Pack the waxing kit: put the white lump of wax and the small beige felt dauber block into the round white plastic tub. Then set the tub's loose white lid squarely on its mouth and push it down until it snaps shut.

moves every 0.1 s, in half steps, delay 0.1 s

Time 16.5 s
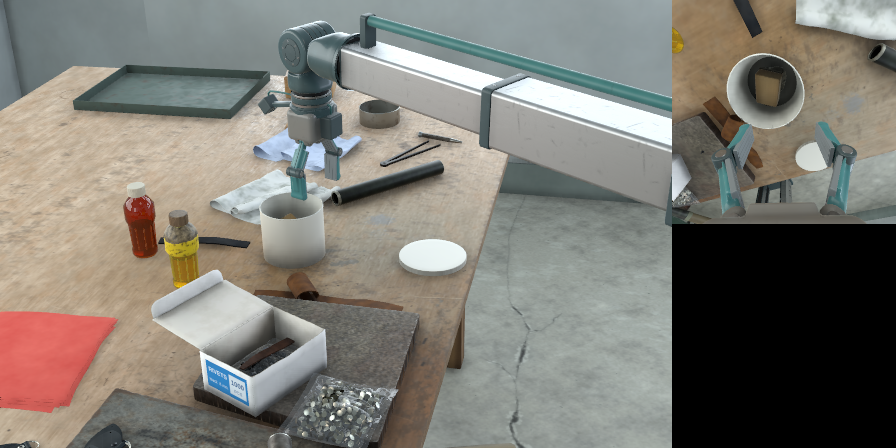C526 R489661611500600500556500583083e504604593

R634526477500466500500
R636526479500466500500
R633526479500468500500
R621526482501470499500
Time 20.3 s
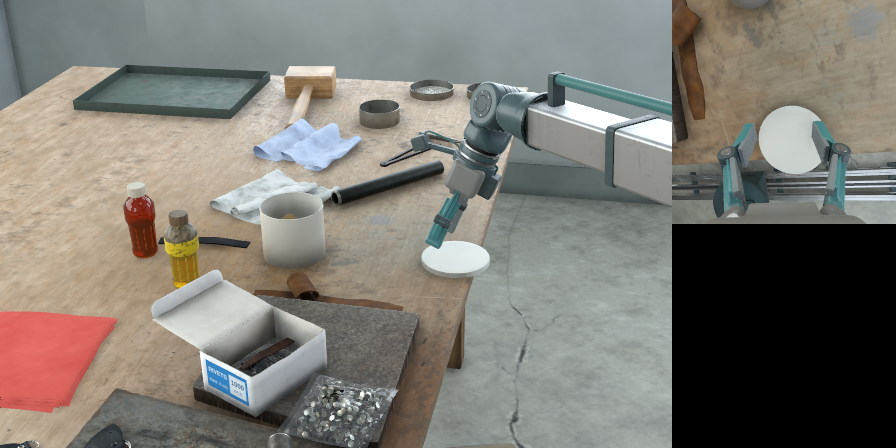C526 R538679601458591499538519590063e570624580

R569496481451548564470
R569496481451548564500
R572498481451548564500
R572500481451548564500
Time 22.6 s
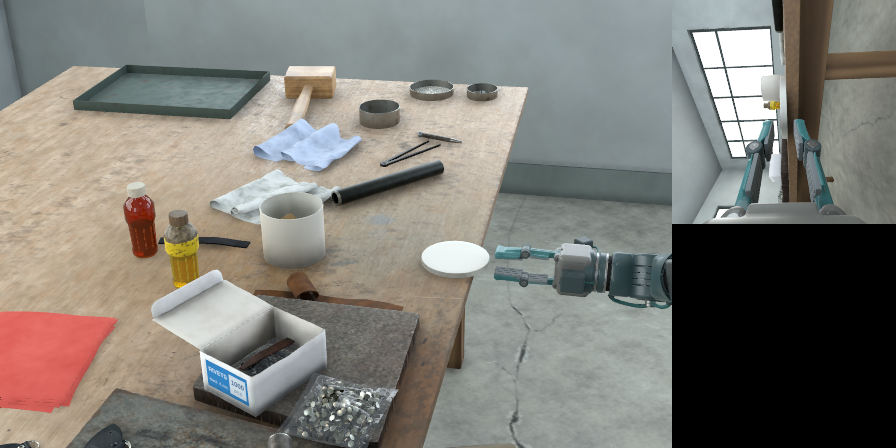C526 R561691595403500526500600500025e621679559

R480500506
hold
hold
hold
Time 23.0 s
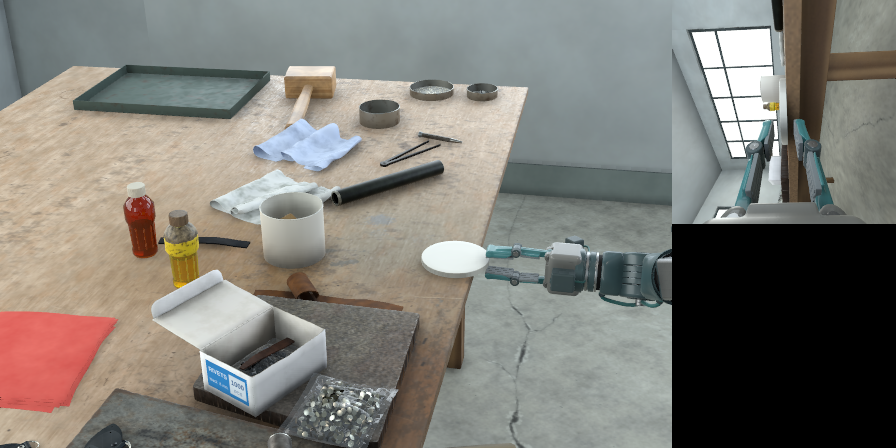C526 R558691596403500526500600500025e618679560

R500500500500500500474
hold
hold
hold
hold
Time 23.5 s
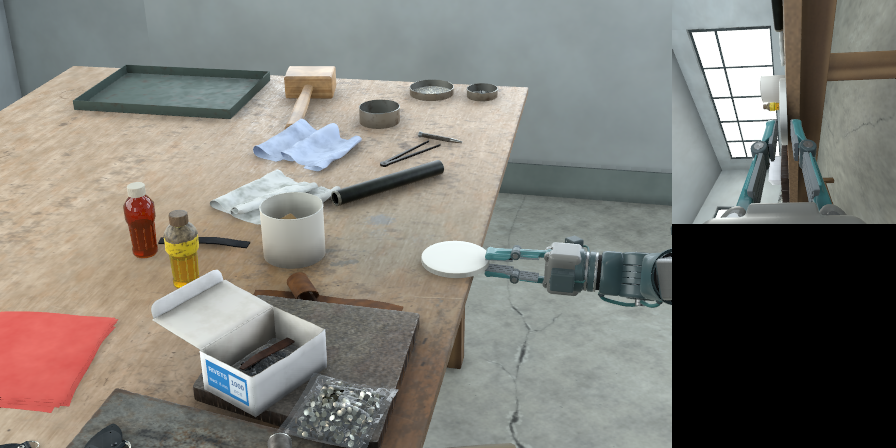C526 R558691596403500526500600500011e618679560

hold
hold
hold
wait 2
R499484501
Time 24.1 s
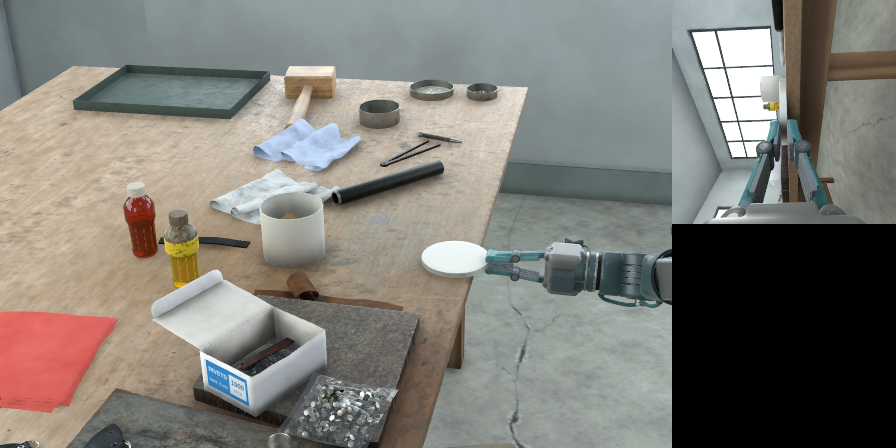C526 R558691596403500526500600500008e618679560

R496464501500500497500
R490434502499500496500
R486412503499500493500
R479394504499500493500
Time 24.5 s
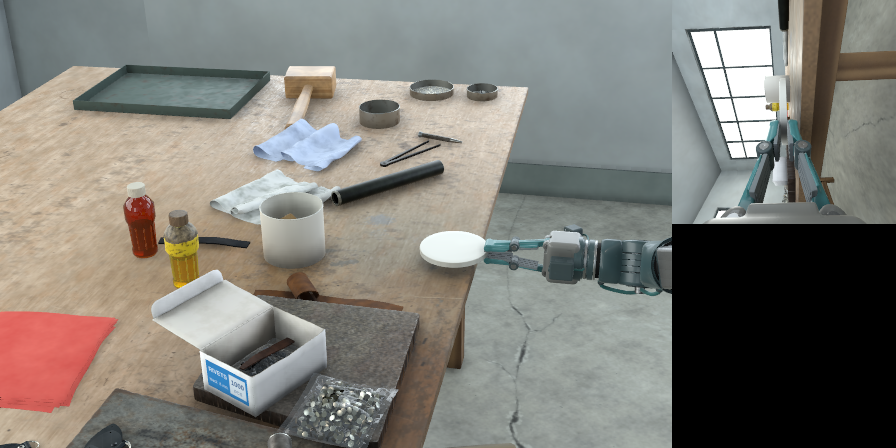C526 R557685597403501526501600500008e618675560

R472386506499502493500
R458388509499502493500
R439396511497500492500
R417418514498500490500
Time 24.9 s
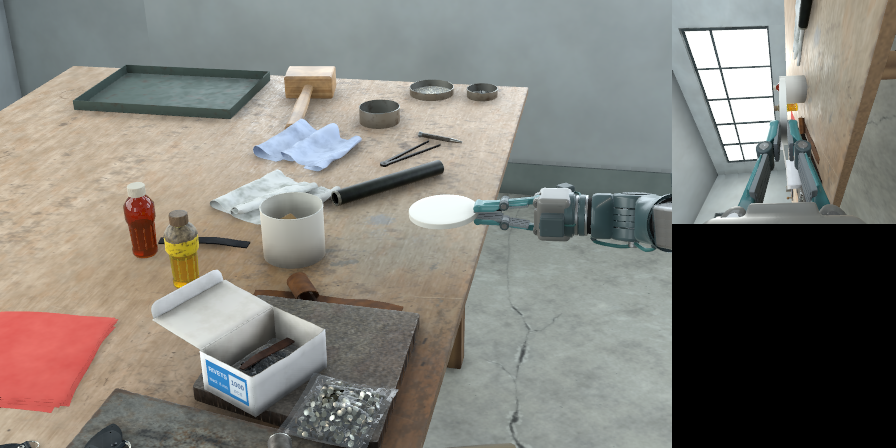C526 R552667598404506526506600499008e614657560

R398440518498500490500
R386466520497500492500
R379484521497500492500
R377496520497500492500
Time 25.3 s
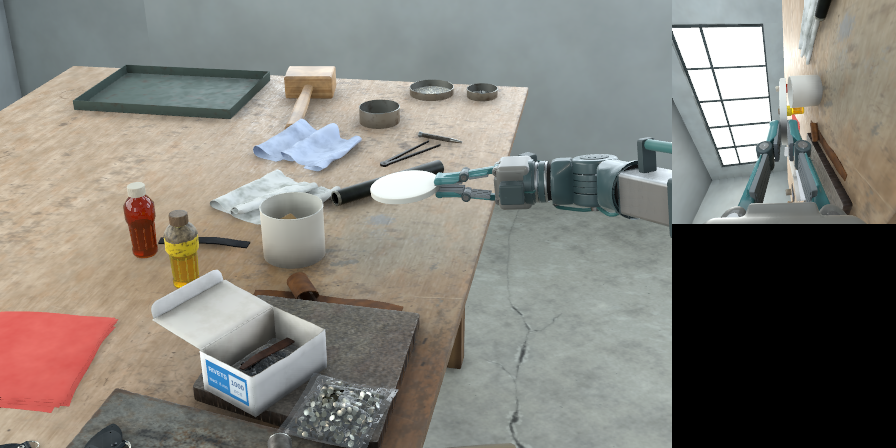C526 R535658601404512526512599497008e601645563

R374500520497500492500
R374500520497500492500
R374502520497500492500
R376502518498500490500
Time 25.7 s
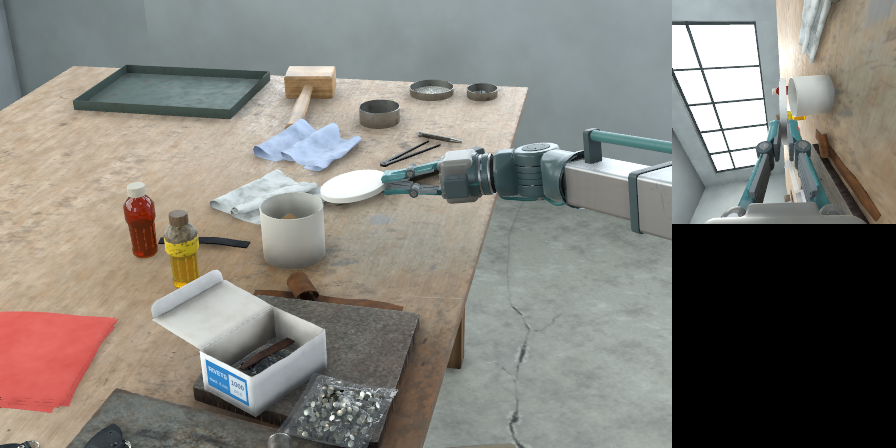C526 R515657604405517525517598495008e583642567

R380502520498502490500
R393502518
R411502514499500496500
R442502508499500496500
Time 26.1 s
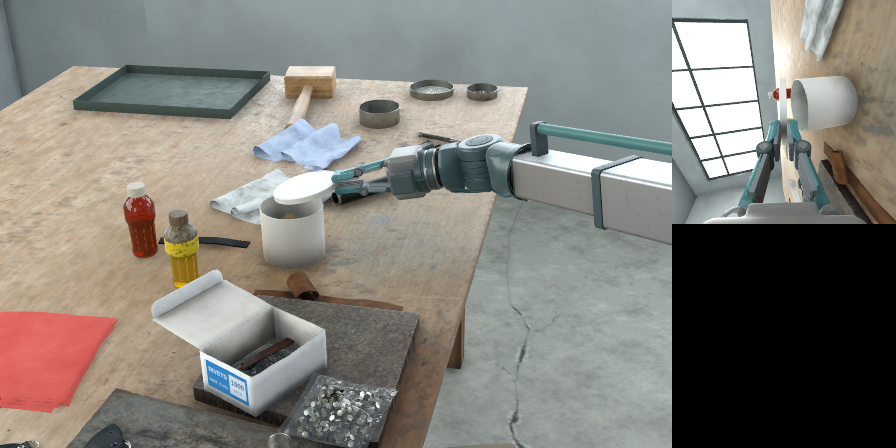C526 R496658607406522526522597494008e564640571

R468500505
hold
hold
hold
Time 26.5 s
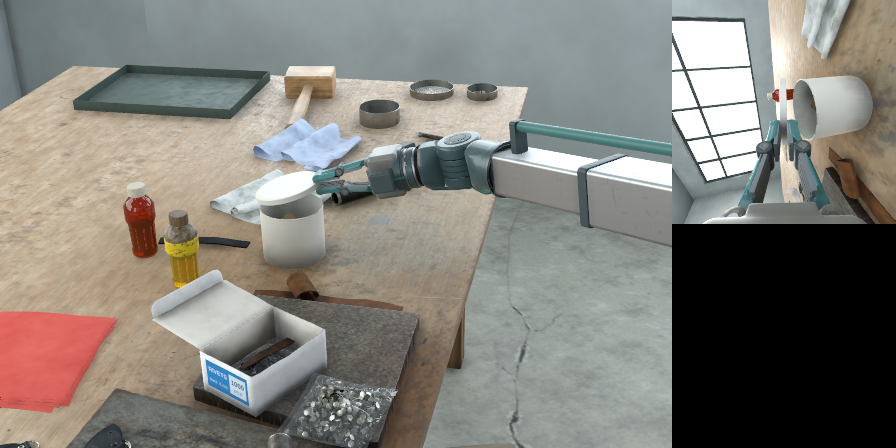C526 R490658608406524526523597494008e557640573

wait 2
R500510500
R500522500
R500528500
R501528499
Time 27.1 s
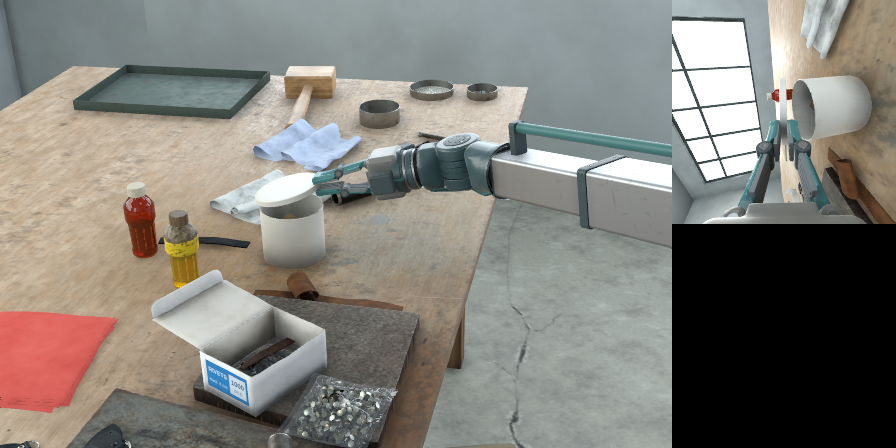C526 R490659608406524526523597494008e557641573

R504520499
R507510499
R507504499
R507502499500498500510
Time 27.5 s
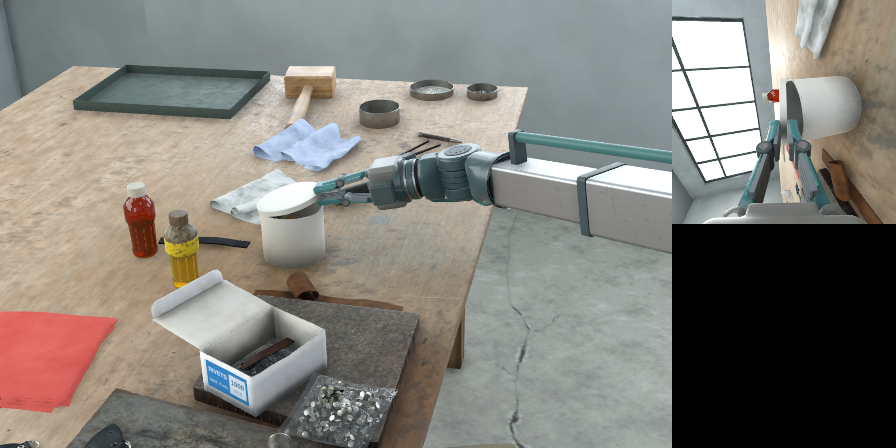C526 R490663608406524526523597494008e558644573

R504500499500498500507
hold
R500500500
hold
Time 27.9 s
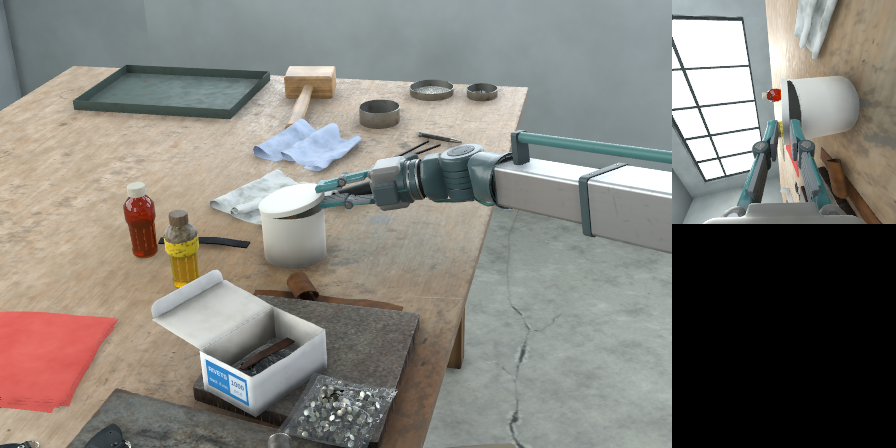C526 R491663608406524525523597494015e558644573

R503504500
R504508499
R504516499
R503522500
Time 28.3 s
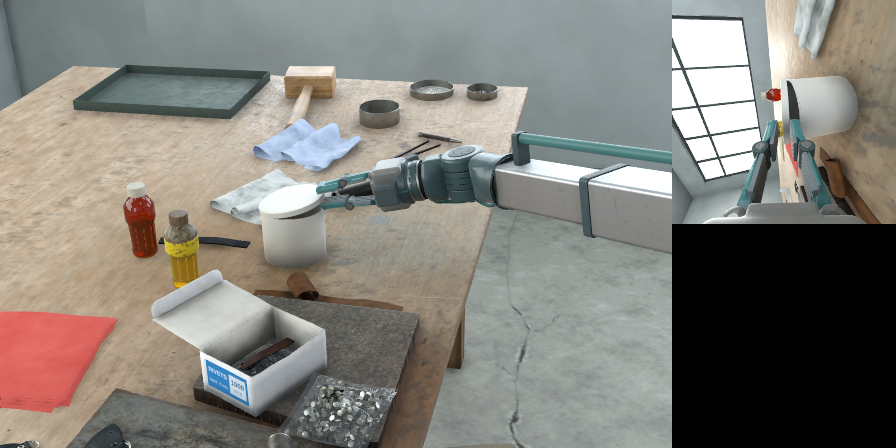C526 R492664608406524525523597494015e559645573

R503526500
R503526500
R501520499
hold
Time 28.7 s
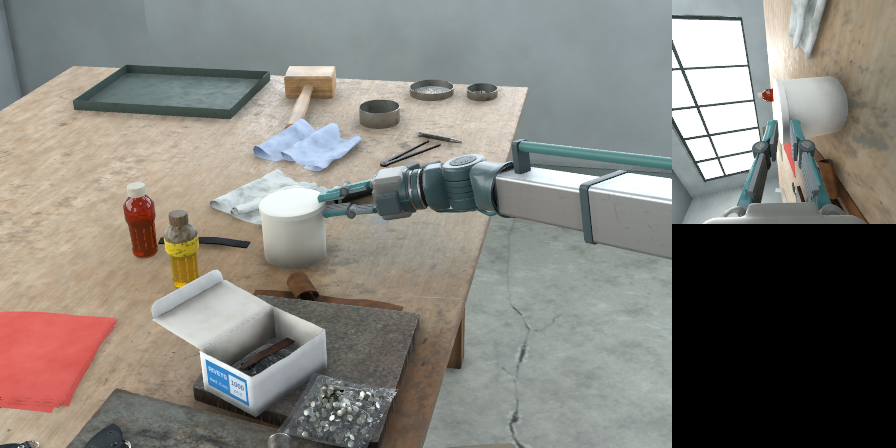C526 R492668608406524525523597494015e559648573

R500504500
hold
hold
R516490496497500489485
R527480493493500476500
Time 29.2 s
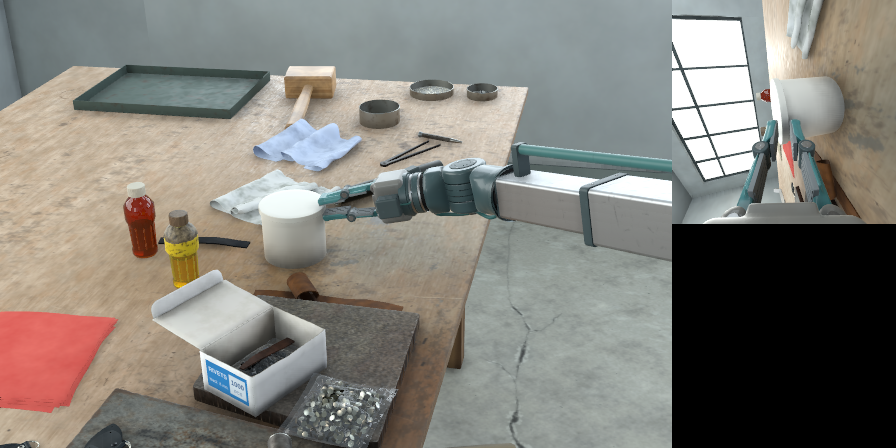C526 R492669608406524525523597494015e559649573

R524468493488500458500
R513462496484500442500
R492462503482502429500
R477466509481502420500
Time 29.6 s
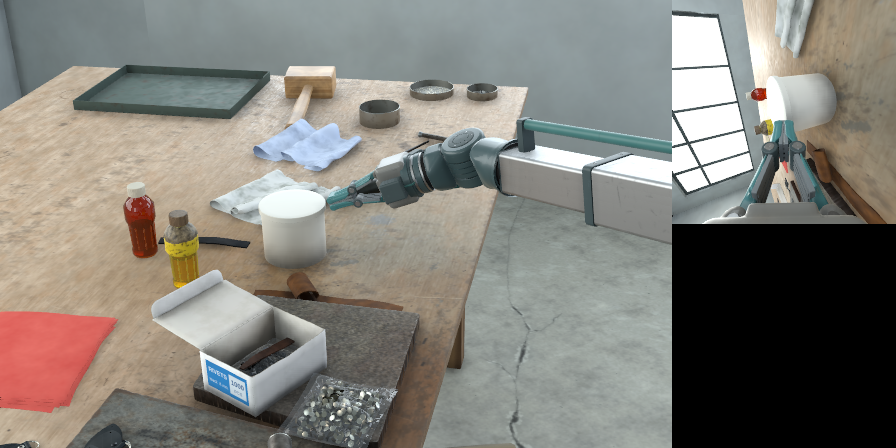C526 R495665606412542522541591489000e559636573

R461476515478502414500
R449486520478502411500
R439494522476502410500
R437498522478502408500
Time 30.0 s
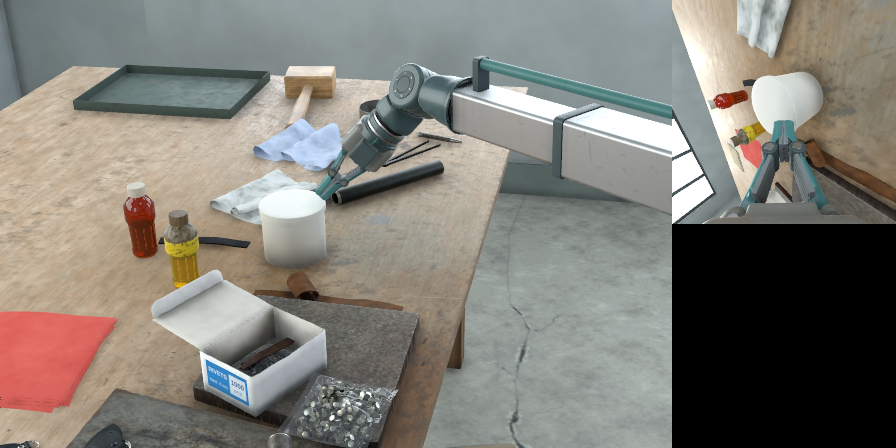C526 R490660608440579515576562480000e539615579

R438498521478502414500
R444498518481502422500
R455498512485502441500
R472500506490500462500
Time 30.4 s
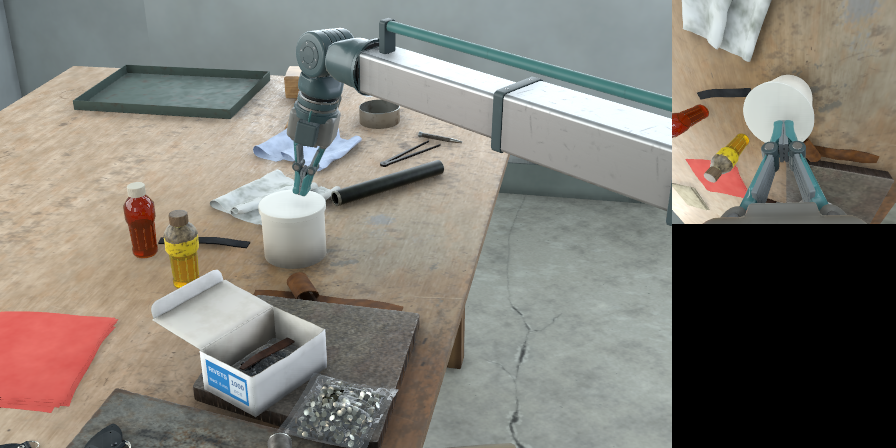C526 R480660611483598504595517474000e507604590

hold
hold
R497502500500500497500
hold
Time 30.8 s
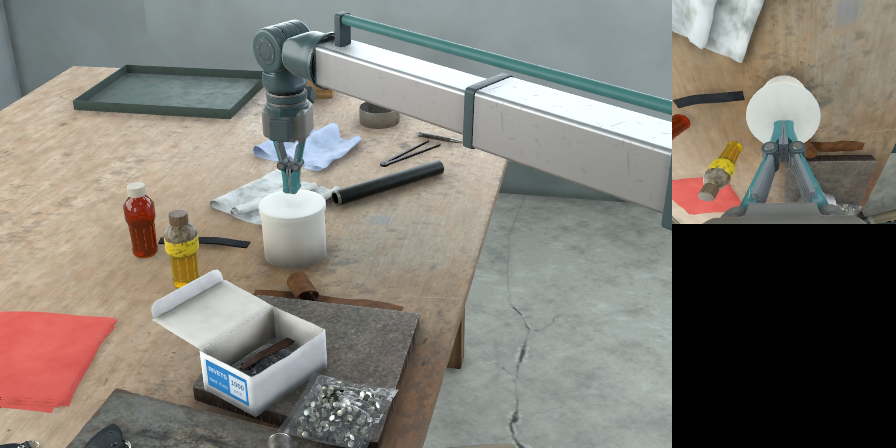C526 R477660612500600500597500474000e495603594

hold
R500500500
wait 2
R500512500
R500524500
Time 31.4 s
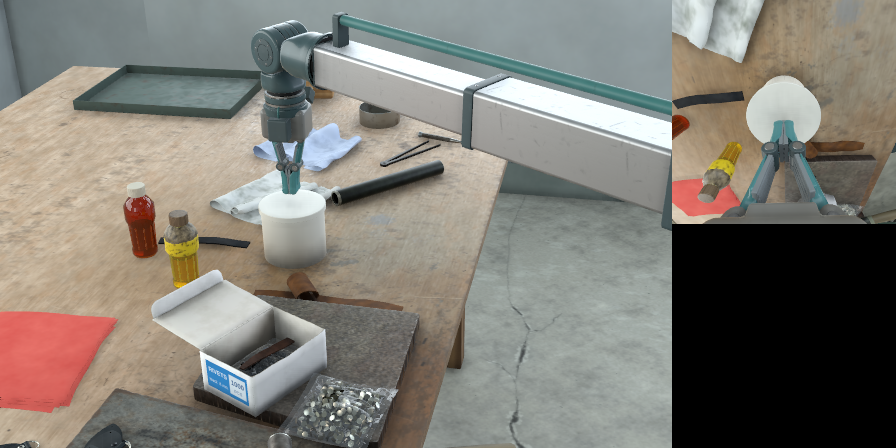C526 R476660612500600500596500474000e494604594

R500532500
R500530500
R500526500
R500524500
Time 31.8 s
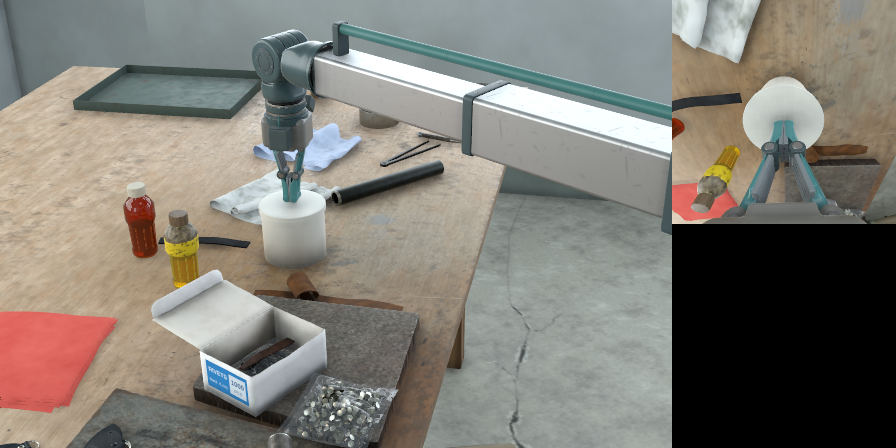C526 R477664612500600500596500474000e494607594

R500522500
R500524500
R500528500
R500530500
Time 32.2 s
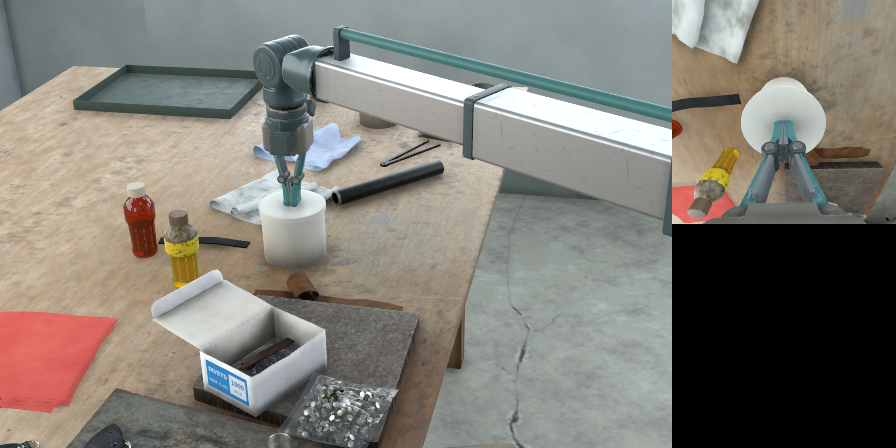C526 R477666612500600501596500474000e494609594

hold
hold
R500494500
R503458500499500499540
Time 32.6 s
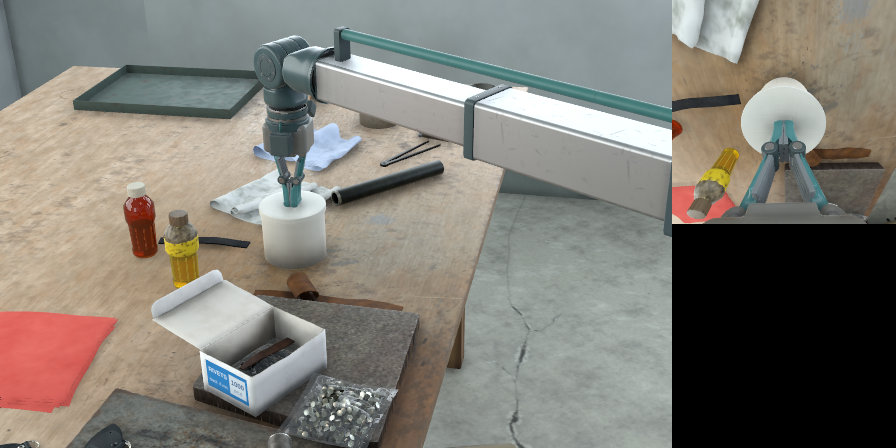C526 R477666612499600501596501474000e494609594

R516416496499500499540
R532382490500500500540
R544380487500500500540
R545400488500500500540
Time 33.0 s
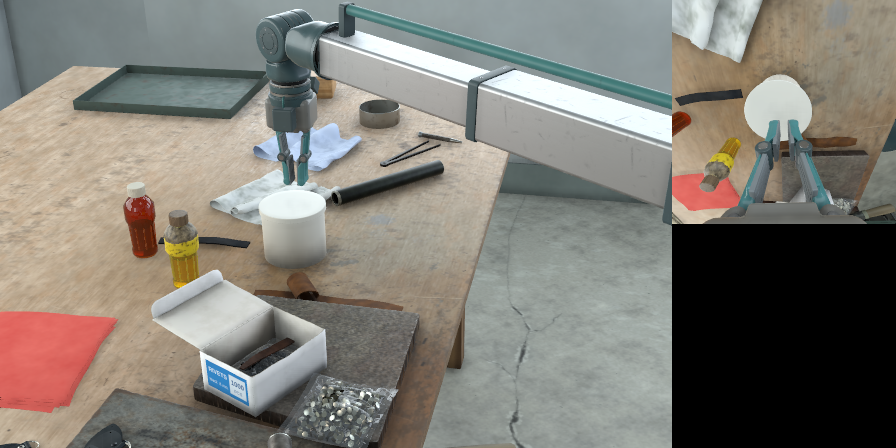C526 R480653611500600500596500474016e496600593

R537430491500500500540
R523458494500500500540
R510484498500500500540
R503496500500500500531
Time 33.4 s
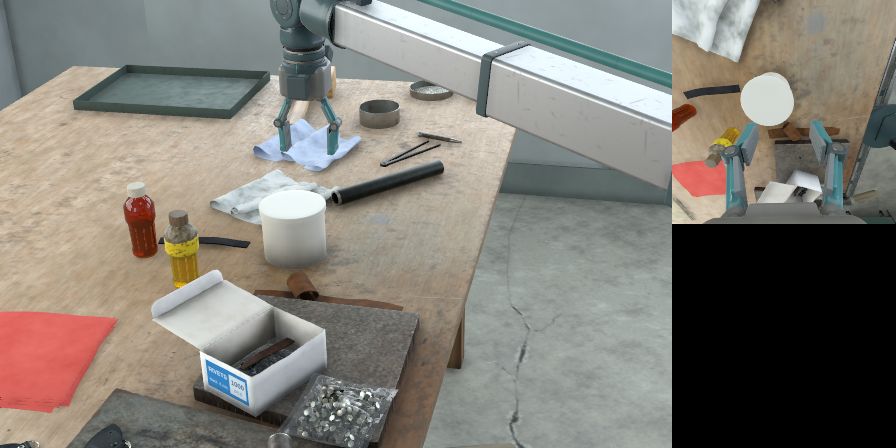C526 R485642609500600500597500474072e502588591

hold
hold
hold
hold
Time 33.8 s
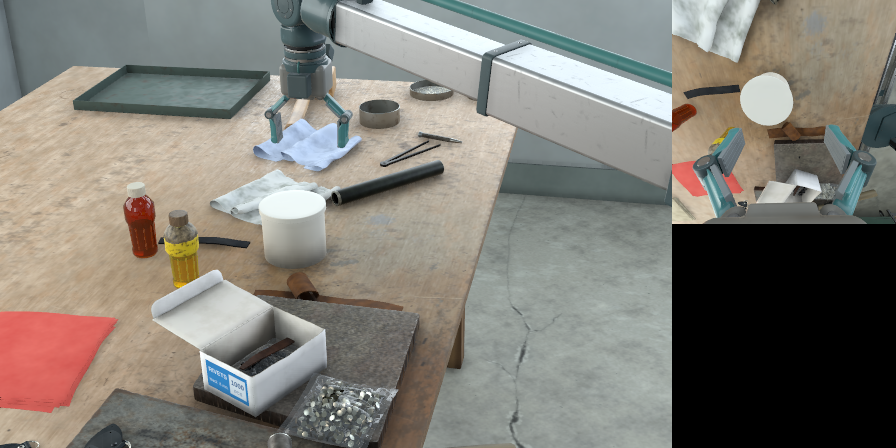C526 R485642609500600500597500474096e503587591

hold
hold
hold
hold
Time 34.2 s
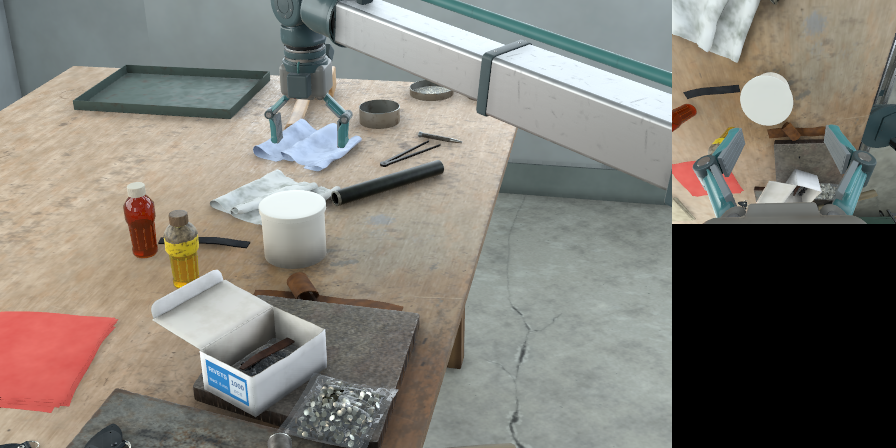C526 R485642609500600500597500474096e503587591

hold
hold
hold
hold
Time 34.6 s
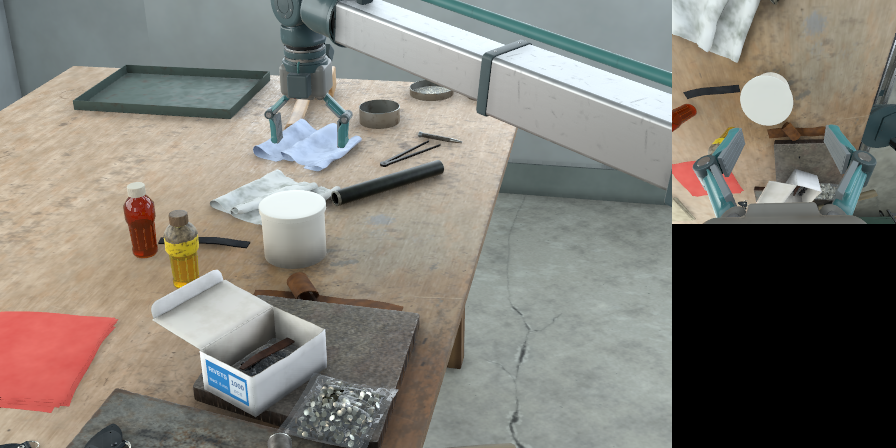C526 R485642609500600500597500474096e503587591

done
